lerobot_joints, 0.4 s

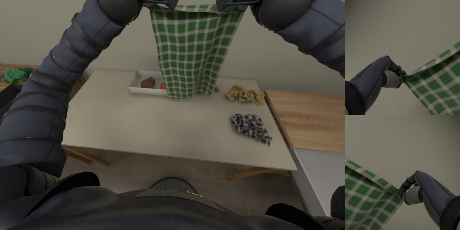R joints 98 41 -73 111 23 -74 70, 645 -129 1362, 76 3 -64, 64 3 76, 0, tips 12 48 120, 17 61 125, 4 59 125, -13 53 121, -27 55 109. L joints 81 36 -52 114 16 -82 56, 637 150 1362, 77 2 -64, -64 -2 -77, 0, tips 13 -43 124, 22 -50 126, 4 -49 126, -13 -47 122, -28 -49 110. Torso joints 764. Base. Head 8 55. Camera 122 10 1465, 57 8 -82, 14 -99 0
{"right_j1.pos": 97.9, "right_j2.pos": 40.9, "right_j3.pos": -72.9, "right_j4.pos": 111.5, "right_j5.pos": 23.3, "right_j6.pos": -73.7, "right_j7.pos": 69.8, "right_grip.pos": 0, "right_thumb_x.pos": 12.0, "right_thumb_y.pos": 48.3, "right_thumb_z.pos": 119.9, "right_index_x.pos": 17.1, "right_index_y.pos": 60.6, "right_index_z.pos": 125.3, "right_middle_x.pos": 4.1, "right_middle_y.pos": 59.5, "right_middle_z.pos": 125.3, "right_ring_x.pos": -12.5, "right_ring_y.pos": 53.3, "right_ring_z.pos": 121.2, "right_little_x.pos": -27.1, "right_little_y.pos": 55.5, "right_little_z.pos": 109.1, "left_j1.pos": 81.2, "left_j2.pos": 36.3, "left_j3.pos": -51.5, "left_j4.pos": 113.9, "left_j5.pos": 15.8, "left_j6.pos": -82.3, "left_j7.pos": 56.4, "left_grip.pos": 0, "left_thumb_x.pos": 13.3, "left_thumb_y.pos": -43.1, "left_thumb_z.pos": 123.9, "left_index_x.pos": 21.5, "left_index_y.pos": -50.0, "left_index_z.pos": 125.6, "left_middle_x.pos": 3.9, "left_middle_y.pos": -48.9, "left_middle_z.pos": 126.4, "left_ring_x.pos": -12.8, "left_ring_y.pos": -47.3, "left_ring_z.pos": 122.0, "left_little_x.pos": -28.0, "left_little_y.pos": -48.8, "left_little_z.pos": 109.6, "t1.pos": 764.0, "forward.pos": 0.0, "left.pos": 0.0, "turn_left.pos": 0.0, "pan.pos": 7.9, "tilt.pos": 55.0}

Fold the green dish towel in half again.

{"right_j1.pos": 97.9, "right_j2.pos": 40.9, "right_j3.pos": -72.8, "right_j4.pos": 111.1, "right_j5.pos": 23.3, "right_j6.pos": -73.5, "right_j7.pos": 69.7, "right_grip.pos": 0, "right_thumb_x.pos": 20.1, "right_thumb_y.pos": 73.2, "right_thumb_z.pos": 104.9, "right_index_x.pos": 19.6, "right_index_y.pos": 38.2, "right_index_z.pos": 116.2, "right_middle_x.pos": 4.9, "right_middle_y.pos": 48.4, "right_middle_z.pos": 119.9, "right_ring_x.pos": -12.5, "right_ring_y.pos": 53.6, "right_ring_z.pos": 121.2, "right_little_x.pos": -27.2, "right_little_y.pos": 55.9, "right_little_z.pos": 109.1, "left_j1.pos": 81.1, "left_j2.pos": 36.3, "left_j3.pos": -51.5, "left_j4.pos": 113.6, "left_j5.pos": 15.8, "left_j6.pos": -81.9, "left_j7.pos": 56.2, "left_grip.pos": 0, "left_thumb_x.pos": 20.8, "left_thumb_y.pos": -80.8, "left_thumb_z.pos": 101.6, "left_index_x.pos": 18.6, "left_index_y.pos": -26.9, "left_index_z.pos": 113.3, "left_middle_x.pos": 4.8, "left_middle_y.pos": -35.3, "left_middle_z.pos": 118.3, "left_ring_x.pos": -12.8, "left_ring_y.pos": -47.2, "left_ring_z.pos": 122.1, "left_little_x.pos": -27.9, "left_little_y.pos": -48.7, "left_little_z.pos": 109.6, "t1.pos": 764.1, "forward.pos": 0.0, "left.pos": 0.0, "turn_left.pos": 0.0, "pan.pos": 8.0, "tilt.pos": 55.0}
